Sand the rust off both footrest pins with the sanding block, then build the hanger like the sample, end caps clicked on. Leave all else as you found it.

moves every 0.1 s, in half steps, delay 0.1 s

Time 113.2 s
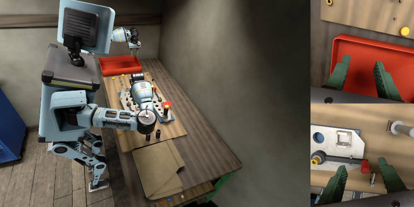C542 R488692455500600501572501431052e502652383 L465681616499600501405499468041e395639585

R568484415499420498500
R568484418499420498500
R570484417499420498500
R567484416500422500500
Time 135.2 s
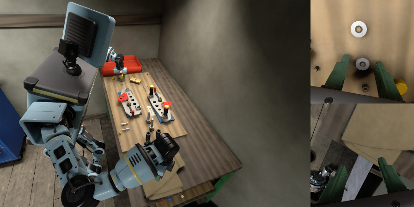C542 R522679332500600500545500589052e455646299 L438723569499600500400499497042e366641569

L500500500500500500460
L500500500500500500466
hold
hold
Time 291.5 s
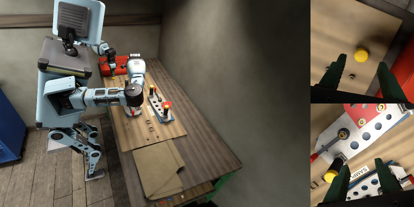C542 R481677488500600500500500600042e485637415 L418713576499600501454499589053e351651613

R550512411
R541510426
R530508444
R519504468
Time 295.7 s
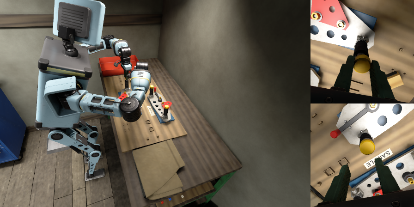C542 R492680467500600500501500600042e482640392 L458685526500600502453499588027e416640589

hold
hold
L501508502
L501518502
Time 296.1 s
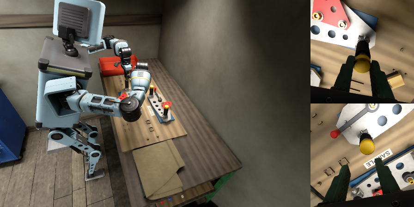C542 R492680467500600500501500600042e482640392 L459686525501600501453499588027e416640588

L498526501
L500530500
L500528500
L500524500
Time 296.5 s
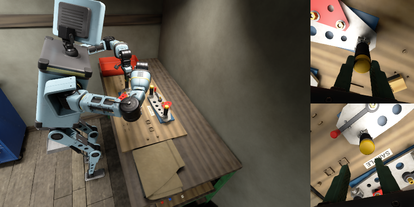C542 R492680467500600500501500600042e482640392 L459690525501600502453499588027e416643589

L500526500
hold
hold
hold
L500518500
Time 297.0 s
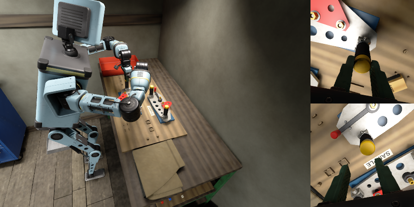C542 R492680467500600500501500600042e482641392 L459690525501600502453499588027e416643589

L500510500
L500500500
L500494500
L498492501
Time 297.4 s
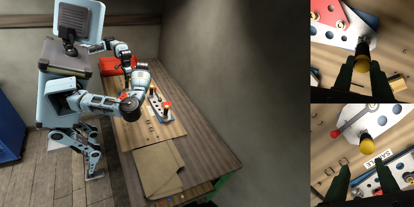C542 R492680467500600500501500600042e482641392 L459690525501600502453499588027e416643589

hold
L500496500
hold
hold
L500500500
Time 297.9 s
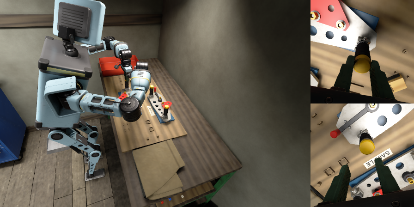C542 R492680467500600500501500600042e482640392 L459690525501600501453499588027e416643589

L500502500
hold
L500502500500500500515
hold
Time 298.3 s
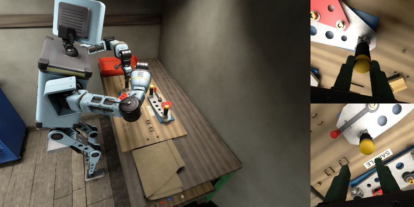C542 R492680467500600500501500600042e482640392 L459690525501600501453499588027e416643589

hold
hold
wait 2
L497476500500504500508
L495450496500510500500
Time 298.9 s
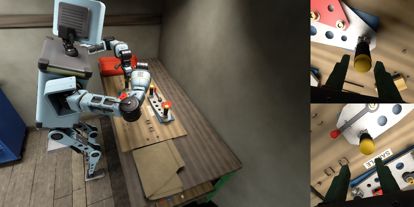C542 R492680467500600500501500600042e482640392 L459689525500600501454499589042e416643589

L478436484500532500500
L457430470500556500500
L445432461500566500500e500442487
L441438459501564502500e499436486
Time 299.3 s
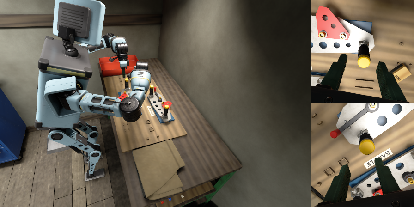C542 R492680467500600500501500600042e482640392 L452675521501600501482499598050e416637588

L449452463501552502500e503458485
L462466474500540500500e505476486
L479480486500522500500
L492492493500508500500
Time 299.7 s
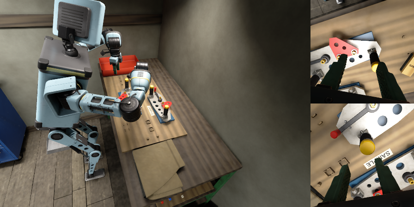C542 R492680467500600500501500600042e482640392 L443665514501600501519498598050e417626585

hold
L500500500
hold
hold
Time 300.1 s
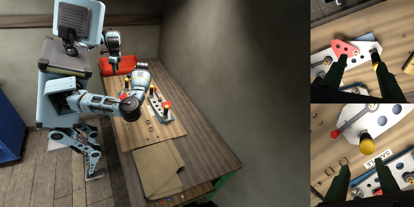C542 R492680467500600500501500600042e482640392 L442664513501600501520498598050e417625584

hold
hold
hold
hold
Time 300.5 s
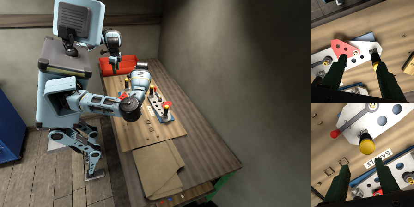C542 R492680467500600500501500600042e482640392 L442664513501600501520498598050e417626584

hold
hold
hold
hold
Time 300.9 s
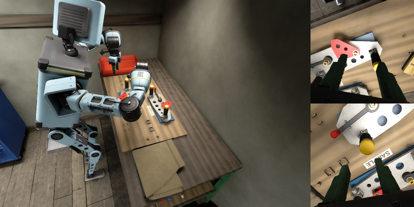C542 R492680467500600500501500600042e482640392 L442664513501600501520498598050e417626584

done
